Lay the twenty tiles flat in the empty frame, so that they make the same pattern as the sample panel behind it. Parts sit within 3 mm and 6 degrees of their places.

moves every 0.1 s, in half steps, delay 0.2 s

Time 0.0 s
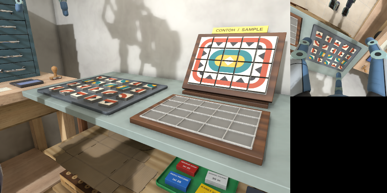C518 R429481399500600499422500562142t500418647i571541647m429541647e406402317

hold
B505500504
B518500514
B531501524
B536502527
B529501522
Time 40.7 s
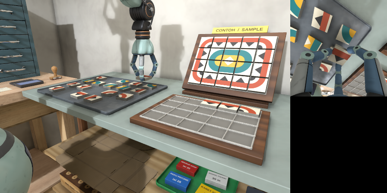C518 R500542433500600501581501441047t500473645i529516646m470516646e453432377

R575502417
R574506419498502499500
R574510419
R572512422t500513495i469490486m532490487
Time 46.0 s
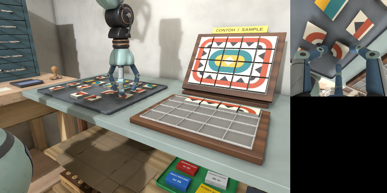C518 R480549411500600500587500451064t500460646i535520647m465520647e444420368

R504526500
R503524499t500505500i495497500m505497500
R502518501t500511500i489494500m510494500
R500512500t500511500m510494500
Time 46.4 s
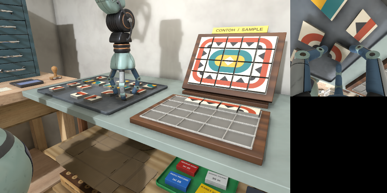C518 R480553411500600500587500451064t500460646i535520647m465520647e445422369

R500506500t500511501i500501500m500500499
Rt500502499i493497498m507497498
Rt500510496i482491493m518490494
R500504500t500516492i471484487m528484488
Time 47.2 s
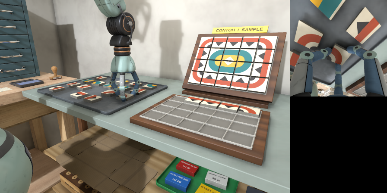C518 R480555411500600500587500451048t500471645i530516646m470516646e446423371

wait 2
R500496500
R500488500
R502468501500498500500
R506452499500496500500i470487486m530486487
R512450496500488500500
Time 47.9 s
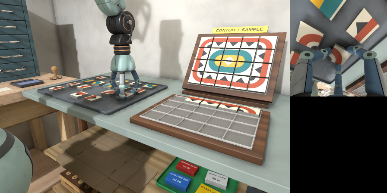C518 R480553411500600500587500452048t500471645i530516646m470516646e446422370

R521458492500480500500
R531470491500472500500
R538482488500466500500
R540492489500464500500m531487486
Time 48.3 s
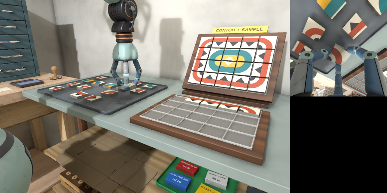C518 R484544410500600500592500462048t500471645i529516646m470516646e443418365

R541498487500464500500
R542500489498464499500
R542500489498464499500
R540500489500464500500
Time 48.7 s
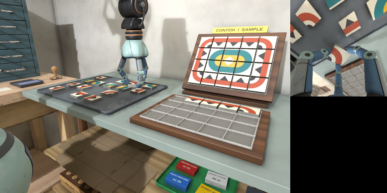C518 R493542408500600500599500488048t500471645i530516646m470517646e446419364

R541500487500464500500
R541500487499462497500i469488486m531488487
R541498487499462497500
R541500487500464500500
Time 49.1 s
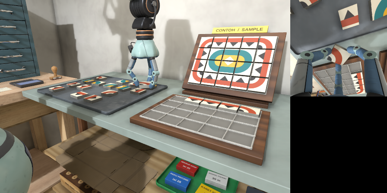C518 R501542406499600500599501512048t500471645i530516646m470517646e451421364

R541500487500464500500
R542502489500464500500
R540504489498464499500
R540506489498462499500
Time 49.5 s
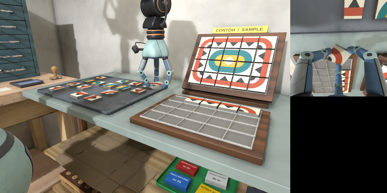C518 R511542403500600500591500542048t500472645i529516646m470517646e455424363

R542508489501462498500
R540510489500464500500
R538512488500468500500
R531512491500472500500t500516494i469488486m532488486
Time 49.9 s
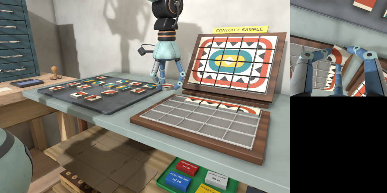C518 R520544401500600500575500566048t500472645i529516646m470517646e461427363

R525510494501478498500
R515508495499486497500
R508506498498492499500
R504504500500496500500
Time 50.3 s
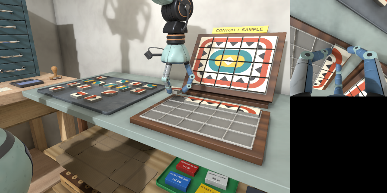C518 R526546399500600500562500578048t500472645i529516646m470517646e465431363

hold
hold
R498500499
hold
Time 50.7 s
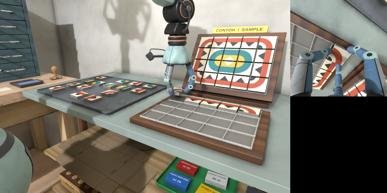C518 R527547399500600500559500581048t500472645i529516646m470517646e466432364

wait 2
R501506498t500515494i469489486m532489486
R499514497
R499518497499502502500
R500516500t500511496i477490491m523490491
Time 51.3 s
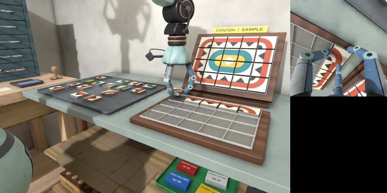C518 R527547399500600500559500580048t500472645i529516646m470517646e466432364

R500512500t500504499i491497498m509497498
R500508500t500499500i501500500m499500500
Rt500497500i502502500m497502500
R500500500498500499500t500495500i504502500m496502500
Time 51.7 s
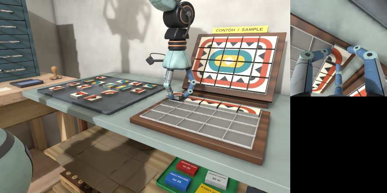C518 R527551399499600500560501580049t500471645i530517646m470517646e468434364

R497490498490500496500
R494482494484500492500i502501500
R491486488487500494500t500496501i500501500m501500500
R491494480t500496501m501500500
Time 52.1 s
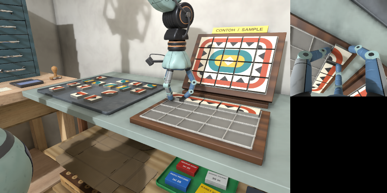C518 R527550398501600497560502580058t500467645i534519647m466519647e467434365

R501498479t500496501
R509500482
R513502487
R511502490
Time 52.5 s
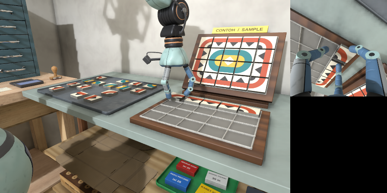C518 R526548395503600491560505580061t500463646i534520647m466520647e465432364

R509500494
R505498496
R504492498
R503486499
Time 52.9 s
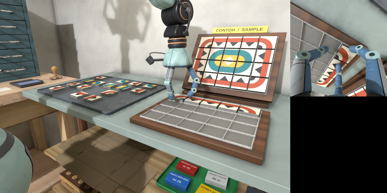C518 R528549393503600491560505580062t500462647i534520647m466520647e466432364

R501490498t500499500
hold
R500500500
hold
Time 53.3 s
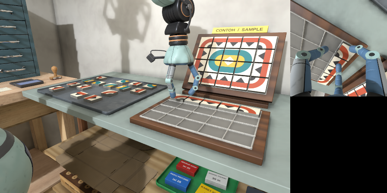C518 R528547392503600491560505580062t500462647i534520647m466520647e466431363

R500498500t500498500i501501500m499501500
R498492503
R491484511t500499500
R475480525502500501500i501500500m499500500
R460484541
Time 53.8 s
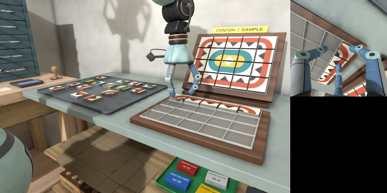C518 R528545393503600491560505580064t500459647i535520647m466520647e466431363

R444490560504500500500
R433494571506500501500
R428496575505500503500
R426500579505500503500
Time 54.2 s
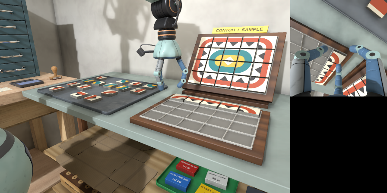C518 R518542403503600494560503580065t500459647i535520647m465520647e460428365

R428504578507500504500
R433510571507500504500
R444520560505498503500
R457526546
